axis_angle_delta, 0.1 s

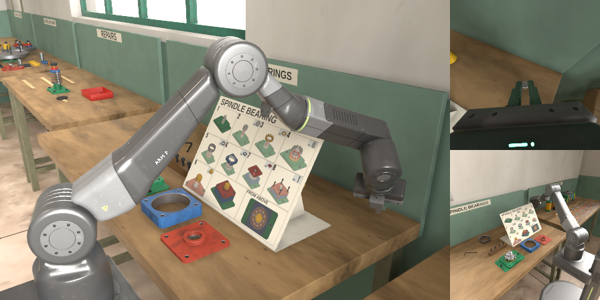R 777 -181 52, 55 33 -77, 51 -86 0, 14. Base. Camera -70 -740 576, 52 77 -37, 82 -57 -2

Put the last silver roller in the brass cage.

position: -3.3 -1.0 3.4; rotation: 0.04 0.04 1.00 1.0; gripper: 0.0
